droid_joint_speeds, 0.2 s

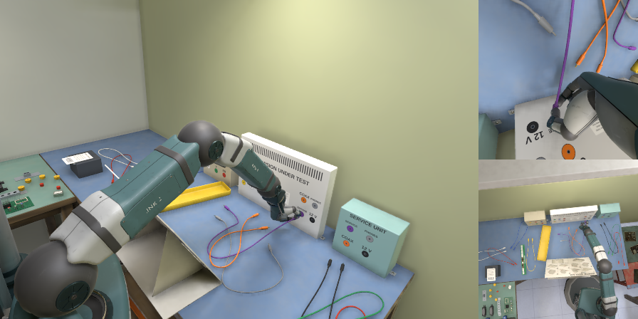R joints -25 59 75 8 -123, 745 283 69, 90 -14 -42, -26 62 -74, 1, tips 18 34 107, 19 54 109, 6 45 62. Torso joints 623. Base. Camera 157 -439 720, 39 81 -43, 91 -41 5

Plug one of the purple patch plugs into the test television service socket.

[0.00, 0.00, 0.04, -0.12, -0.11, 1.00, 0.000, 0.000, 0.000, 0.000, 0.000, 0.000, 0.000, 0.000, 0.000, 0.000, 0.000, 0.000, 0.00]
